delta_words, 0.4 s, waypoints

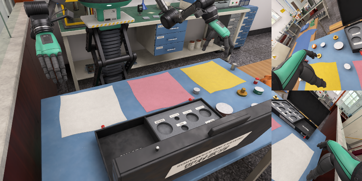R -279 342 565, 1 100 0, 46 0 -89, 96, tips 15 -12 123, 21 106 124, 4 106 125, -13 107 122, -28 104 102. L 375 352 764, 0 100 0, -78 0 62, 92, tips 15 5 125, 24 -101 126, 6 -102 125, -9 -40 66, -21 -39 60. Base. Camera 546, 0 61 79, 100 -1 0

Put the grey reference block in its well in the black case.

Rt500500500 L left 27 down 46 near 28 cw 11 close 10t500494500i500505500m500508500r499500500l500500501 B500500500
